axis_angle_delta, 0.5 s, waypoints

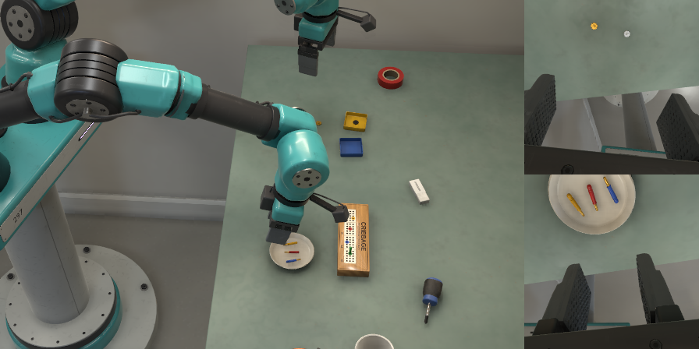R 711 -63 101, -22 -8 -97, 32 -95 1, 45. L 654 291 236, 0 0 -100, 0 -100 0, 94. Camera 1066 -932 1297, -27 61 -74, 92 39 -1

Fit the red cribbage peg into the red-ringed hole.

right position: 0.9 1.0 -3.6; rotation: -0.05 0.58 0.81 3.1
left position: 0.0 0.0 0.0
